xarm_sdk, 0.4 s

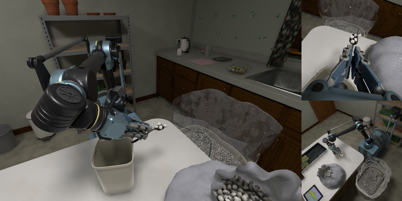R 942 -78 1105, -8 77 -63, 99 10 0, 6. Camera 1275 -228 1425, -76 41 -50, 48 88 -1
arm.set_servo_cartesian([942.5, -78.5, 1105.1, -179.8, -50.9, 95.6])
arm.set_gripper_position(44)

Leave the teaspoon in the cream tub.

arm.set_servo_cartesian([920.7, -178.9, 1106.2, -180.0, -50.5, 86.2])
arm.set_gripper_position(0)
